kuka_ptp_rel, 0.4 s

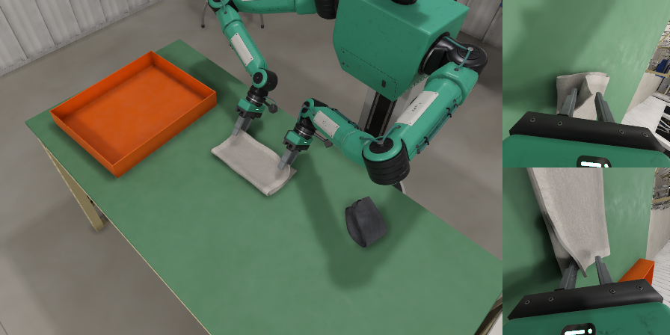R joints 67 59 -100 131 -160 67 -6, 511 -227 51, 64 7 -76, 76 8 64, 35. L joints 85 10 -117 118 37 -90 35, 492 -8 51, 65 6 -76, 76 8 65, 35. Torso joints 656. Base. Camera 1133 555 1145, -40 -46 -79, -75 66 0

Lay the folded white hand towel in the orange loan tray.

R: PTP_REL {A1 1.69, A2 -0.25, A3 0.27, A4 -0.23, A5 7.14, A6 0.67, A7 -2.58}
L: PTP_REL {A1 0.02, A2 1.50, A3 2.21, A4 -0.02, A5 4.74, A6 2.58, A7 -2.65}
